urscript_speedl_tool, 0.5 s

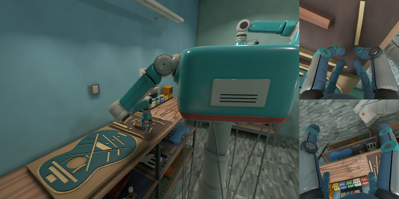R 592 21 958, 0 100 0, -99 0 14, 126, tips 0 -73 123, 72 0 123, 0 72 123, -72 0 123. L -29 491 925, -1 100 0, 81 1 58, 26, tips 0 20 123, 20 0 123, 0 -20 124, -20 0 123. Base. Camera 556, 0 28 96, 100 2 0

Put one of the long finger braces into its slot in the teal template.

speedl(in_tool([-0.001, 0.000, 0.000, 0.00, 0.00, 0.00]), a=5) # right
rq_move(0) # right
set_thumb([0.000, 0.000, 0.000]) # right
set_index([0.000, 0.000, 0.000]) # right
set_middle([0.000, 0.000, 0.000]) # right
set_ring([0.000, 0.000, 0.000]) # right
speedl(in_tool([0.035, 0.086, 0.003, -0.01, 0.00, 0.16]), a=5) # left
rq_move(202) # left
set_thumb([0.000, 0.000, 0.000]) # left
set_index([0.000, 0.000, 0.000]) # left
set_middle([0.000, 0.000, 0.000]) # left
set_ring([0.000, 0.000, 0.000]) # left
set_base([0.000, 0.000, 0.000])
